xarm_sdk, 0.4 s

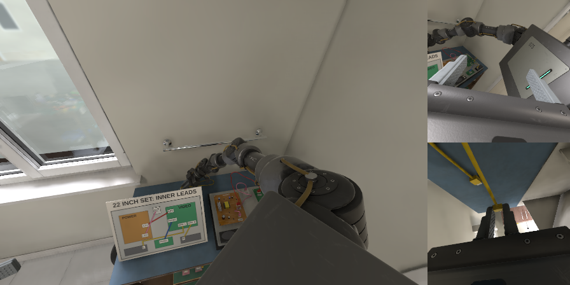R 621 -313 85, 34 66 -67, -89 46 0, 16. L 310 128 604, -26 -96 -7, -90 21 38, 110. Base. Head -46 38. Camera 111 -62 855, 55 -57 -61, -72 -70 0
right.set_servo_cartesian([621.3, -312.6, 84.8, 180.0, 48.0, -117.7])
right.set_gripper_position(124)
left.set_servo_cartesian([310.0, 127.8, 603.7, 100.3, -67.0, -24.5])
left.set_gripper_position(850)
base.move(0.0, 0.0, 0.0)
head.move(-45.7, 37.9)

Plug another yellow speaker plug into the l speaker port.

right.set_servo_cartesian([577.7, -328.2, 113.4, 183.1, 47.3, -116.8])
right.set_gripper_position(0)
left.set_servo_cartesian([309.6, 128.6, 604.5, 100.3, -67.0, -24.6])
base.move(0.0, -0.1, 0.0)
